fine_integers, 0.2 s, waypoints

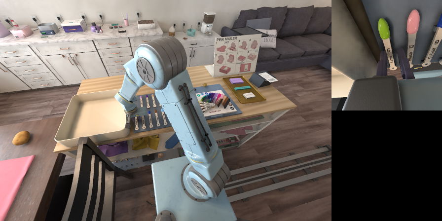R 428 275 33, -1 0 -100, 1 -100 0, 22. Camera 14 169 608, 61 -13 -78, -20 -98 0
42769,27477,3261,31386,166,-121,2180

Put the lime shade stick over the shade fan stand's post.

42744,27418,3303,31382,175,-117,0
